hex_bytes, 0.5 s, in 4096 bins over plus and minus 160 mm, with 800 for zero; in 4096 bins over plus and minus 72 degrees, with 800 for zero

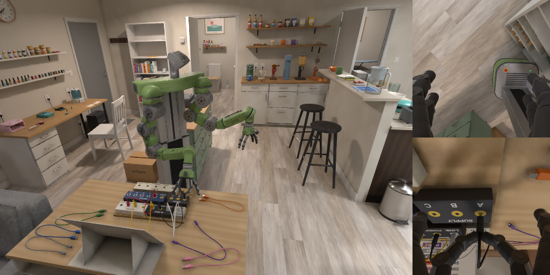R -163 912 1133, -11 84 -53, 98 2 -17, 126, tips 18 -83 142, 18 82 143, -18 6 144, -18 -11 145. L 287 785 1521, 0 100 0, -80 0 -61, 126, tips 18 74 147, 18 -74 147, -18 -74 147, -18 74 147. Base. Camera 1775, -2 43 90, 100 4 0

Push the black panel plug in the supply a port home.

8338018418008008000008008008008008008008008008008008008007FC8007FF800800800000800800800800800800800800800800800800800800800
